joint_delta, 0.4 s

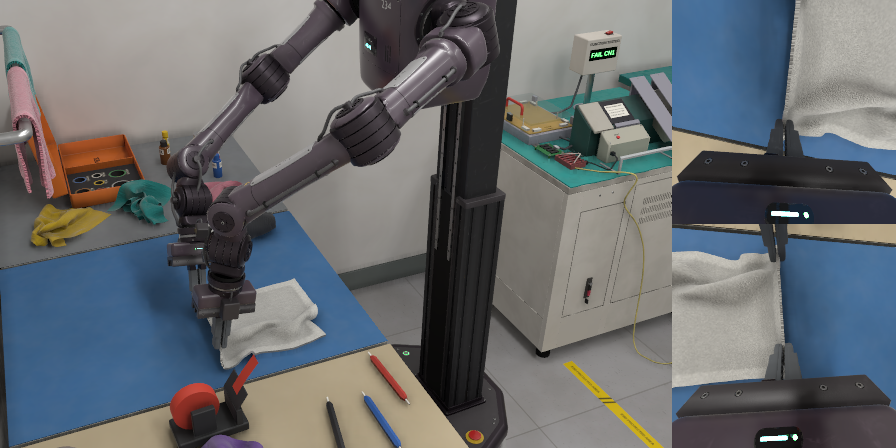R joints 51 3 -69 37 -47 -10 9, 580 56 825, 15 47 -87, 99 0 17, 2. L joints 73 26 -114 60 -47 -6 38, 581 210 827, 17 0 -98, -98 0 -17, 2. Torso joints 863. Base. Camera 838 1335 1744, -35 -79 -50, -91 41 -1

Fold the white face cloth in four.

R501496500490499504497498 L498491500482494513496498 B500500500
